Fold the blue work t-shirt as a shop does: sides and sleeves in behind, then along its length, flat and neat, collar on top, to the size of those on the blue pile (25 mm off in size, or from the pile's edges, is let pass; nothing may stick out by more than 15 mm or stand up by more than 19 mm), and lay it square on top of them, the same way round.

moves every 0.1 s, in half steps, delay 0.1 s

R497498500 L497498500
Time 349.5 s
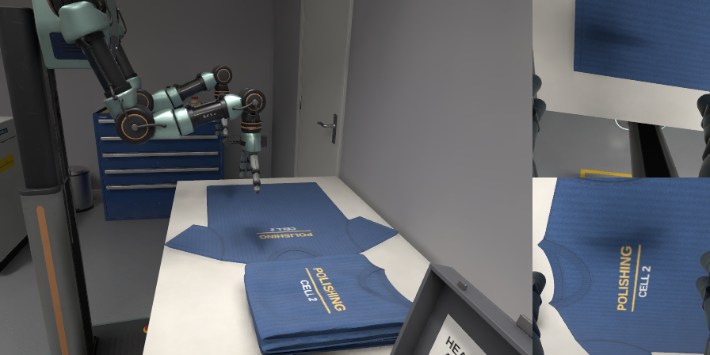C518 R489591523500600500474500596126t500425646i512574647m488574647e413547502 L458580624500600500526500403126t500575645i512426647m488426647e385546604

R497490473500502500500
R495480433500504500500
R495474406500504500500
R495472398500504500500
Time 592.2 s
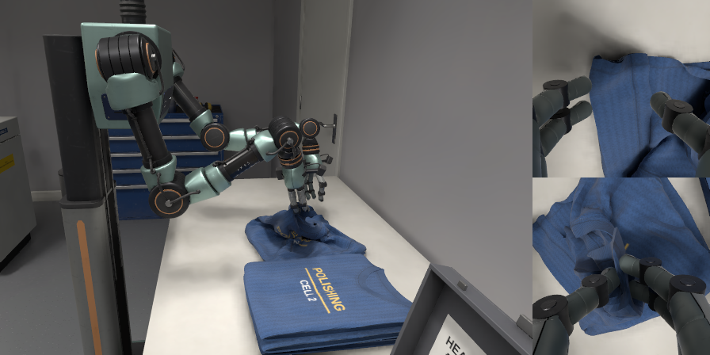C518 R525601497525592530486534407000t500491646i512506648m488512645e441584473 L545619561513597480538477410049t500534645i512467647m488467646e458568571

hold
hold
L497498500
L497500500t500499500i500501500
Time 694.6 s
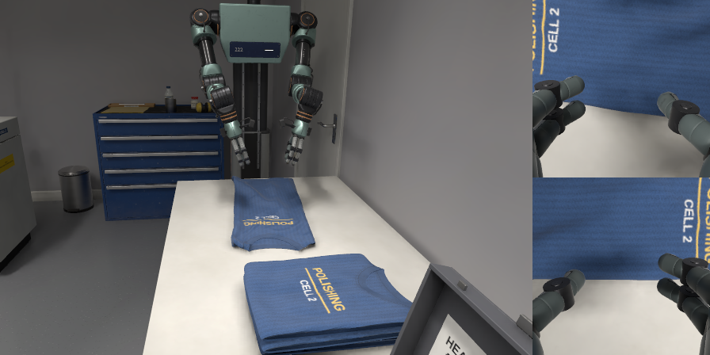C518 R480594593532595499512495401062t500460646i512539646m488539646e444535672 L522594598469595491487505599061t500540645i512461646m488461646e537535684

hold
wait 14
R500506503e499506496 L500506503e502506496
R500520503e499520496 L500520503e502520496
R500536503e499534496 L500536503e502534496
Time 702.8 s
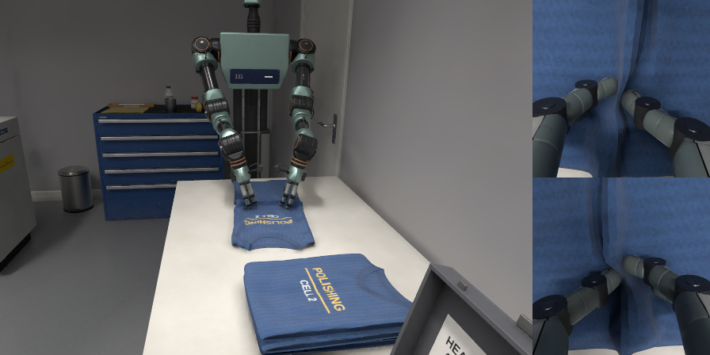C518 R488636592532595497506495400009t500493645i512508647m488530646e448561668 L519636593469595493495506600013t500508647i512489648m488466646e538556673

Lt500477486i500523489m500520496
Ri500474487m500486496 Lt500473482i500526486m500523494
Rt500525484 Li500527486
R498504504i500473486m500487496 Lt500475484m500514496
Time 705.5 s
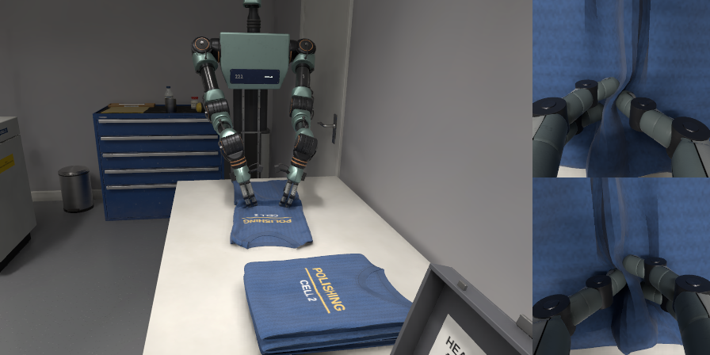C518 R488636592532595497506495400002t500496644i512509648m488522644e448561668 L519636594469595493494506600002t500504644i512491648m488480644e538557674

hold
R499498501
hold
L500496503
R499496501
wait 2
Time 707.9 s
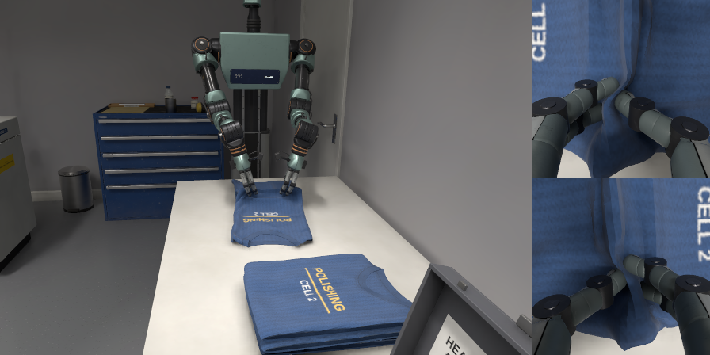C518 R488624592532595497506495400002t500497644i512510648m488521644e449562671 L519624594469595493494505600000t500503644i512490648m488481644e536559677

hold
hold
L500496503
R500492503 L500492503
R500480503e500482497 L500480503e503478494
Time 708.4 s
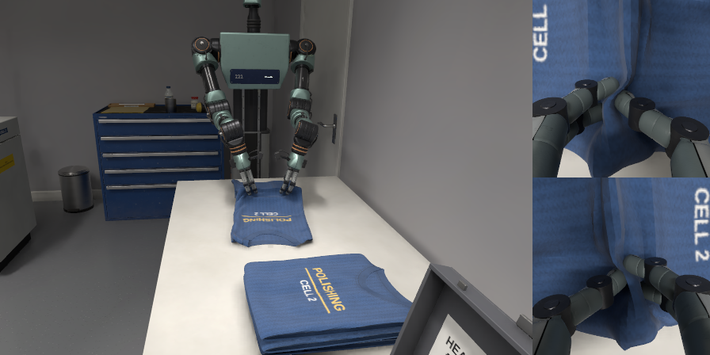C518 R488623592532595497506495400002t500497644i512510648m488521644e449562671 L519623594469595493495505600000t500503644i512490648m488481644e536559677

R500466503e499464496 L500466503e502460493
R499454501e499456496 L500454503e503452494
R497446503e500456497 L500446503e502456496
R498450504e500458497 L500448503e502456496
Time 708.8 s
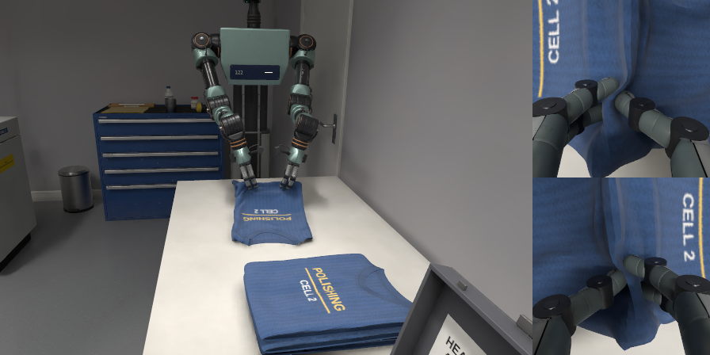C518 R488617592532595497506495400002t500497644i512510648m488521644e449557671 L519617594469595493495505600000t500503644i512490648m488481644e536553677

R500454503e500458497 L500454503e502454496
R499456501e499456496 L500456503e503454494
R499458501e499456496 L500460503e503456494
R499458501e499456496 L500458503e503456494
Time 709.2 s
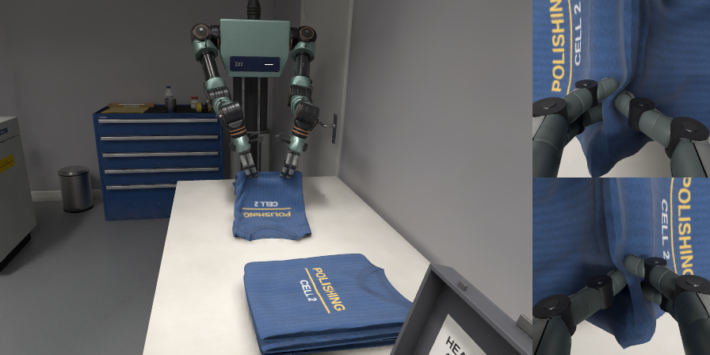C518 R488606592532595497506495400002t500497644i512510648m488521644e450548671 L519607594469595493495505600000t500503644i512490648m488481644e536545677

R500458503e499456496 L500458503e503454494
R500458503e499456496 L501458504e503454494
R500460503e499456496 L501460504e503454494
R499468501e497456494 L500468503e504452493
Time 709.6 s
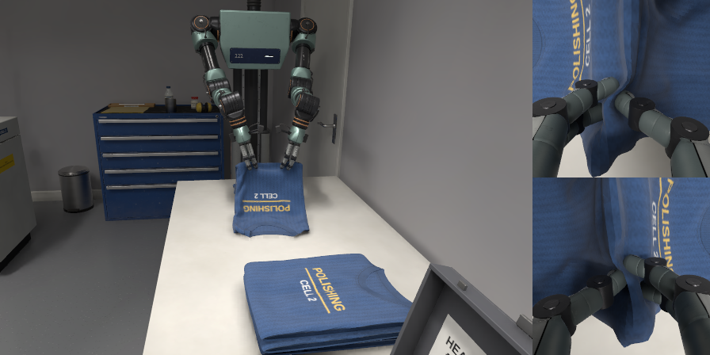C518 R488598592532595497506495400002t500497644i512510648m488521644e450539671 L519598594469595493495505600000t500503644i512490648m488481644e536536678

R499484501e497472494 L500482503e503468492
hold
hold
hold
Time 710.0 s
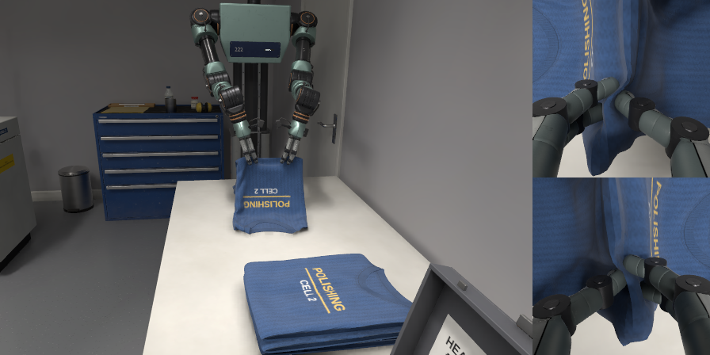C518 R488594592532595497506495400002t500497644i512510648m488521644e449533671 L519594594469595493495505600000t500503644i512490648m488481644e536530677

hold
hold
hold
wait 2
R499488501499500499500 L500488503499500501500
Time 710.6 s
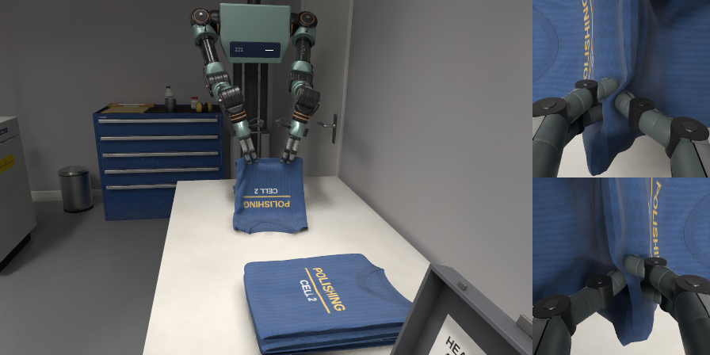C518 R488594592532595497506495400002t500497644i512510648m488521644e449533671 L519594594469595493495505600000t500503644i512490648m488481644e536530677

R497478500497500497500 L500478503497500503500
R496474501497498494500 L500474503498498504500
R497472500497498494500 L499472501497498506500
R497470497497498494500 L499470499
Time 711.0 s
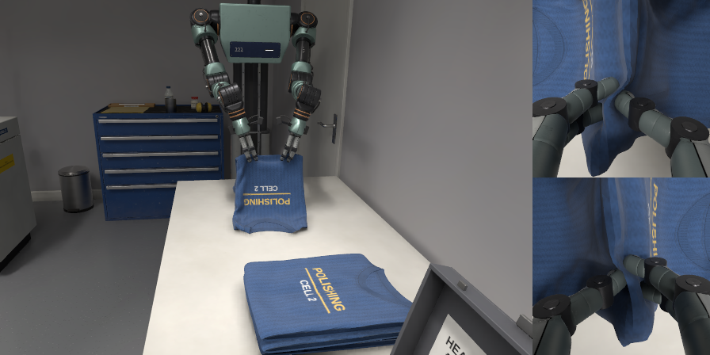C518 R488590592535594496506493400002t500497644i512510648m488521644e449534672 L519590594466594492494506600000t500503644i512490648m488481644e536531679

R497468497 L500468500497500503500
R497468497497498497500 L500466500497498506500
R499466499496498496500 L500466500497498506500
R497464500496498496500 L500464500496500504500
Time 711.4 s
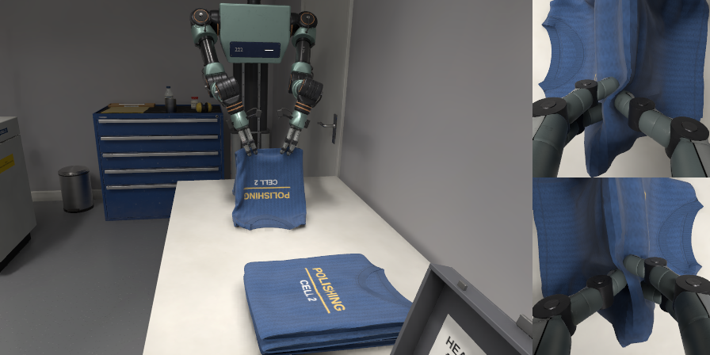C518 R488584590537593495507492401002t500497644i512510648m488521644e448534672 L518584593464593489492508599000t500503644i512490648m488481644e536532679

R497460500496498496500 L500460500494500503500
R497454497494498497500 L499456501493498501500
R499450496494498497500 L499450499493498501500
R499450496494498497500 L499450499494500503500
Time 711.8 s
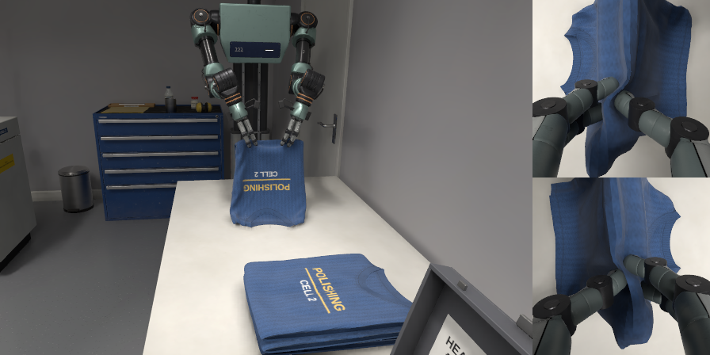C518 R487576590540591492508488401001t500497644i512510648m488521644e448534672 L518576592462591485491513599000t500503644i512490648m488481644e536532680

R499448496494498497500 L497448497494500503500
R499448496493498496500 L500448497494500503500
R499450496493498496500 L500450497493498501500
R499454496494498497500 L500452497493498501500
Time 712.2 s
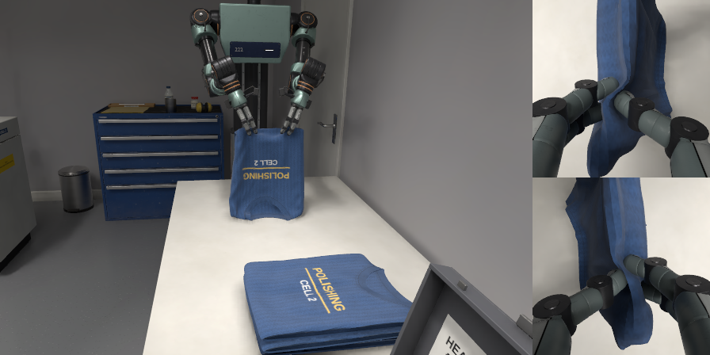C518 R487565588543590488509483402001t500497644i512510648m488521644e448533671 L518565591460590481491517598000t500502644i512490648m488481644e536532680

R499454496494498497500 L499454499494500503500
R499458496493498498500 L500458497493500501500
R499460493493498498500 L502462496
R500462494494498500500 L500464494494500500500
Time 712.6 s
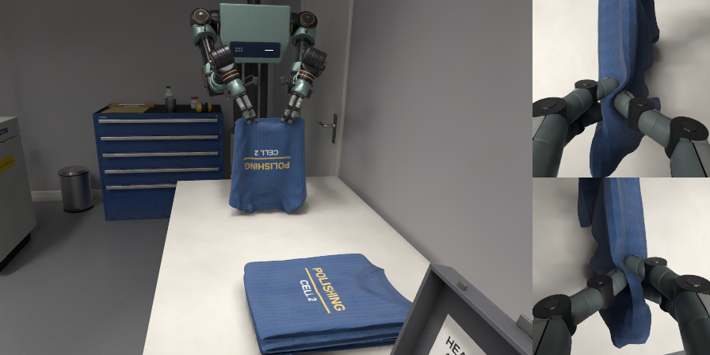C518 R487555586545588484510478403001t500497644i512510648m488521644e448532669 L518555589460588475489522597000t500502644i512490648m488481644e535531678

R500464494494500500500t500524485 L500464494493500501500
R500466494494500497500 L500464494494500500500
R499466493494498497500i500471485 L502466496494498500500
R500464492493498498500m500487496 L500466494494498500500
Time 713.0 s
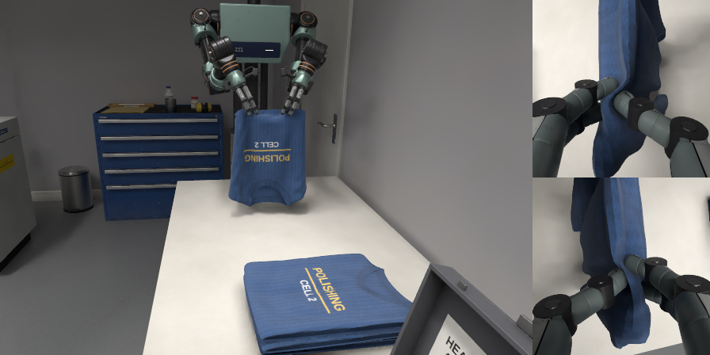C518 R487549584545587481511474404001t500497644i512510648m488521644e449530667 L518548588460587472489526596000t500502644i512490648m488481644e535530677

R500468492494500500500 L502468493494500500500
R500470492494500500500 L502468493494500500500
R500470492493498498500t500524485 L502470493494500500500
R502470493493498498500 L502472493492500500500
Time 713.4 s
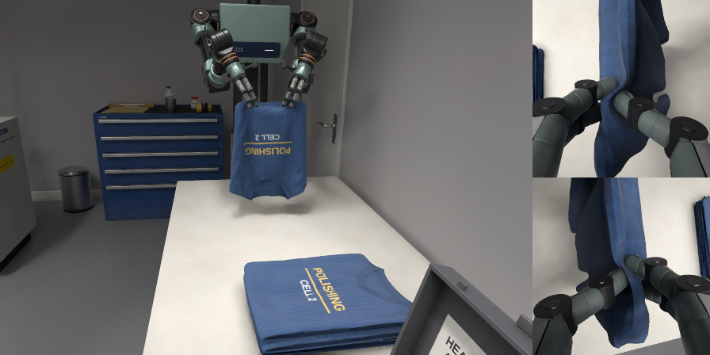C518 R487542582546586478511470405001t500498644i512510649m488521645e449528665 L518542586460586468489530595000t500502644i512490648m488481644e535528675

R500472492493500498500 L503472492492500500500
R502474490493500498500 L503474492494500500500
R500478492496498498500 L503478492494500500500
R502486496 L502486496
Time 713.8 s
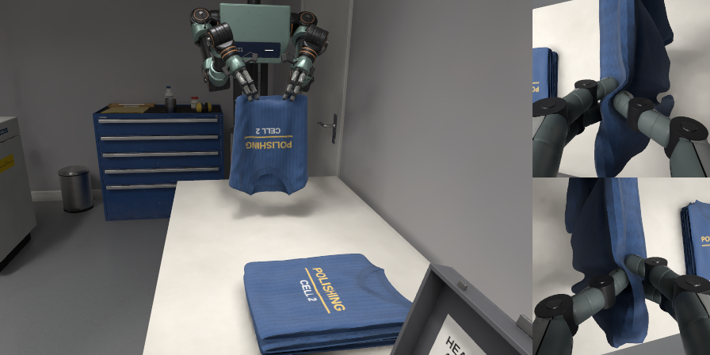C518 R488536579548584474511465407001t500498644i512510649m488521645e449527663 L519536583460584464489535593000t500502644i512490648m488481644e536526673

Ri500470484
hold
R498498504497500500500
hold
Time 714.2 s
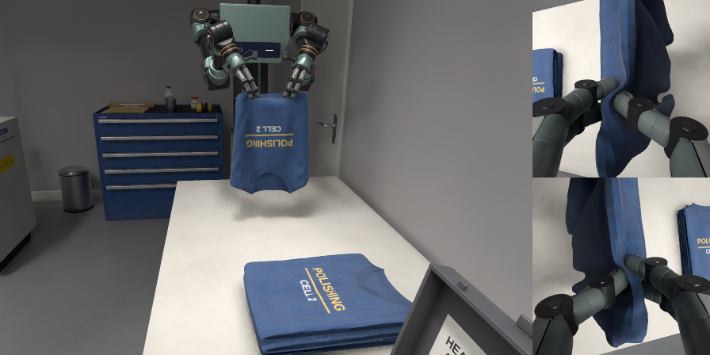C518 R488535578548584474512465407001t500498644i512510649m488521645e449526662 L519535582460584462489536593000t500502644i512490648m488481644e536526673

hold
hold
hold
hold
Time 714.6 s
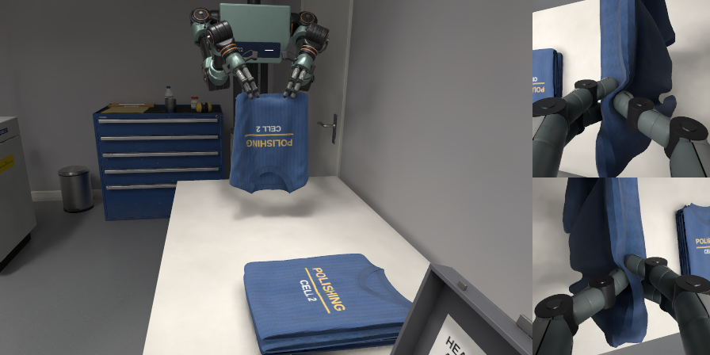C518 R488535578548583473512463408001t500498644i512510649m488521645e449526662 L519535582460584462489536593000t500502644i512490648m488481644e536526673

hold
hold
hold
hold
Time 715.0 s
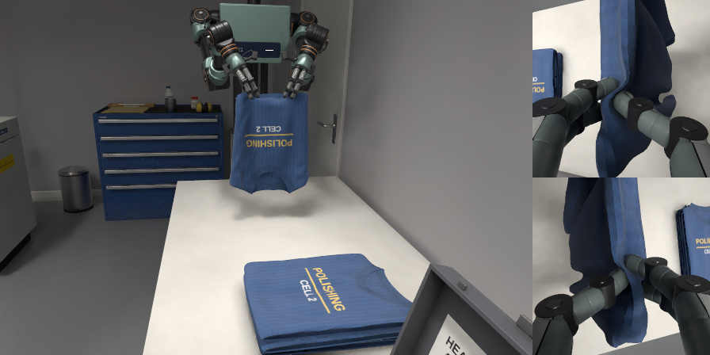C518 R488535578548583473512464408001t500498644i512510649m488521645e449526662 L519535582460584462489536593000t500502644i512490648m488481644e536526673

hold
hold
B499498501
B497493505
B493486511
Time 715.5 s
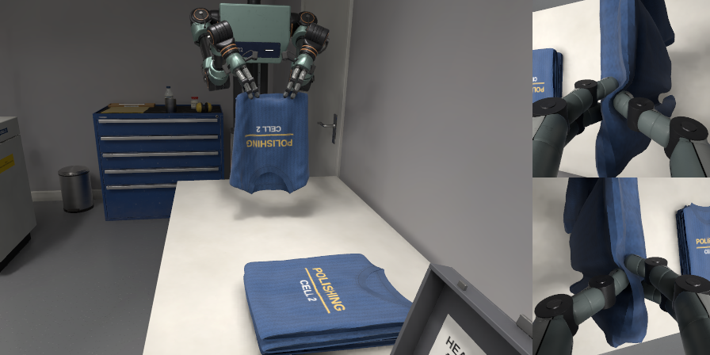C518 R488535578548584473512464408001t500498644i512510649m488521645e449526662 L519535582460584462488536593000t500502644i512490648m488481644e536526673

B490479516
B487472521
B484466526
B482460530
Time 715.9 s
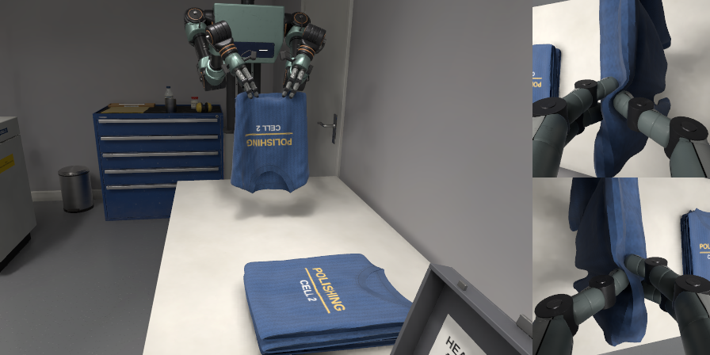C518 R487535582549584476517464408000t500498644i512510649m488521645e443526664 L517535588462583460483536592000t500502644i512490648m488481644e529526678

Li500530485 B480455534
R496496501 B478451537
Lt500476485 B475445541
B475443543
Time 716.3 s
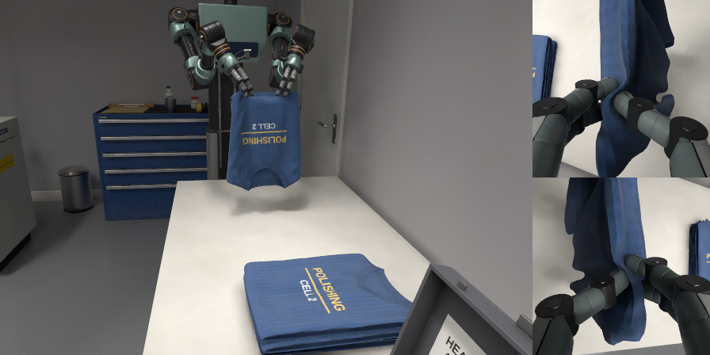C518 R482535589552584481527464411000t500499644i512510649m488520645e431526666 L512535598467584456474536589000t500502644i512490649m488481644e515526689

Rm500487496 B473439546
Lm500512496 B472436548
Lt500476484 B472435549
Ri500469484 B472434549
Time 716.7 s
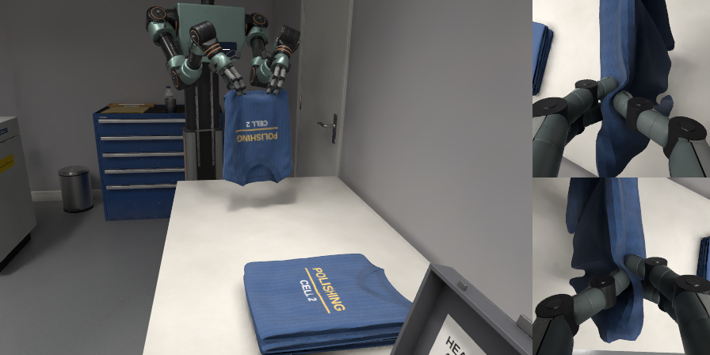C518 R474534599554584489539463416000t500499644i512510649m488520645e414526667 L503534612473584452461536585000t500501644i512490649m488481644e494526702

B472435549
B472435549
Rt500524484 B472437547
B473439545
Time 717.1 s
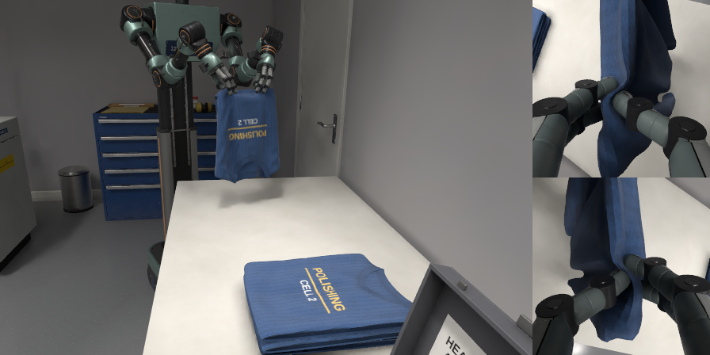C518 R465535606555584497551464422000t500499644i512510649m488519645e395526665 L491535623480584449449536578000t500501644i512490649m488481644e470526711

B475444543
B477448539
B479452536
Rt500523485 B481456533
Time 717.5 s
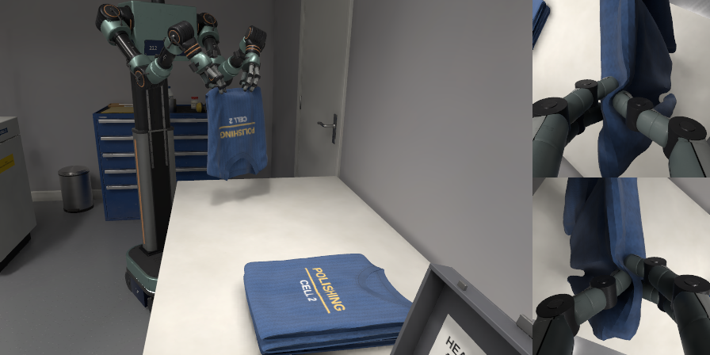C518 R456534612555583504561463429000t500500643i512510649m488519645e379526661 L479534632487584447440536571000t500501644i512490649m488481644e447526717

B484464528
B485469524
Rm500487495 B488474520
B491481515
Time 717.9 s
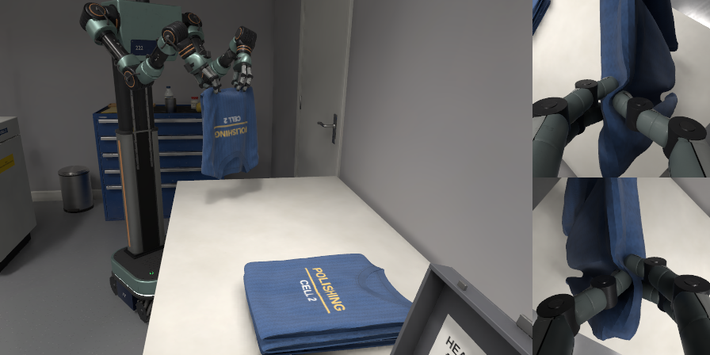C518 R451535615554583509566464435000t500500643i512510649m488519645e369526657 L472535637492584446434536566000t500501644i512490649m488481644e431526719

B494489509
Ri500469484 B497495504
B500495503
B502490508
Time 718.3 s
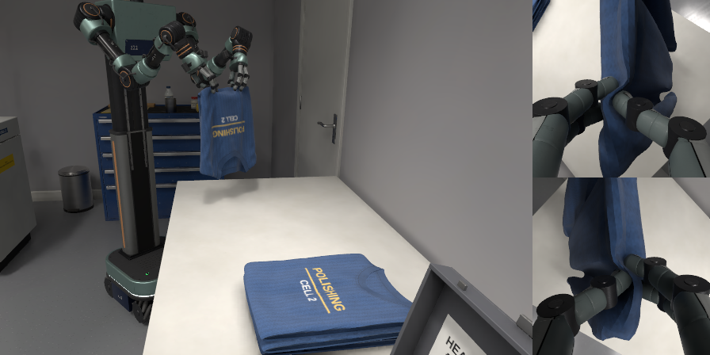C518 R449535616554583510568463436000t500500643i512510649m488519645e365526656 L470534638493584446432536564000t500501644i512490649m488481644e426526719

Rt500523485 B504481516
B505472523
B507463530
L488496493 B508457535
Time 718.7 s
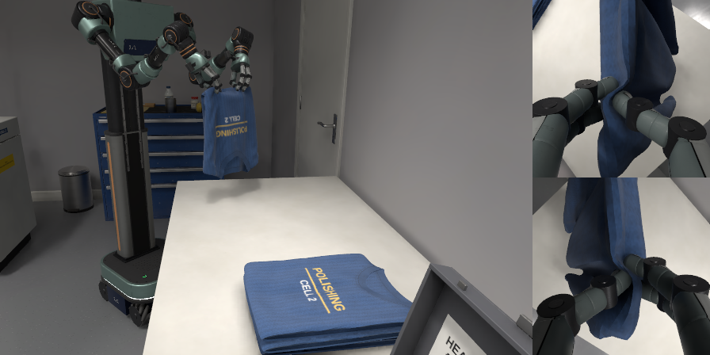C518 R451535615553584513571464440000t500500643i512510649m488519644e365526650 L471535639496583445429536560000t500501644i512490649m488481644e422526717

B509450541
B510445546
Li500531484 B512441549
B513438551
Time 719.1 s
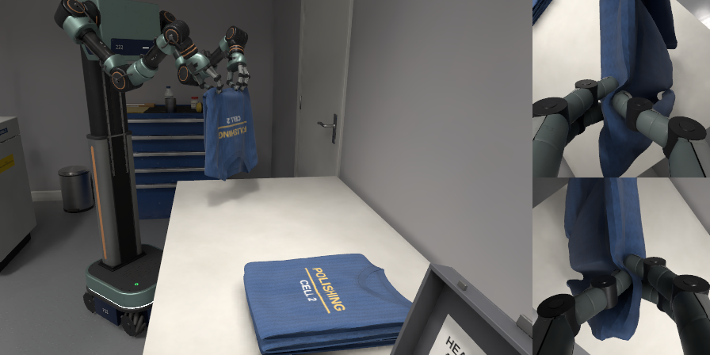C518 R454534610551584520579463450000t500500643i512510649m488519644e364526635 L470534636503584445422536551000t500501644i512490649m488481644e413526708

B514435554
B514433556
Ri500469483 B514431557
B513433555
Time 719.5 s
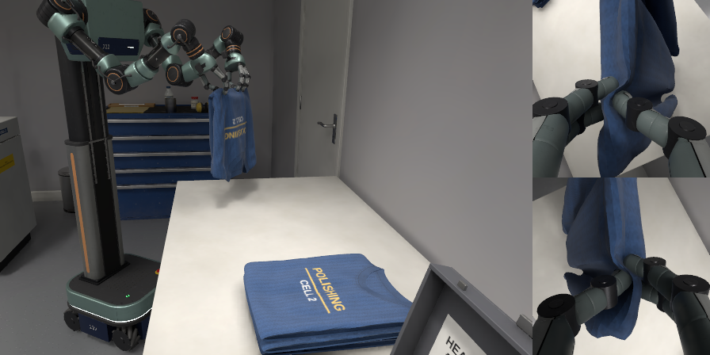C518 R459535604547584528586464464000t500500643i512510649m488518644e366526615 L471535633512584447414536537000t500501644i512490649m488482644e402526695

B514432556
B513436554
Rt500523485 B513438552
B511444547
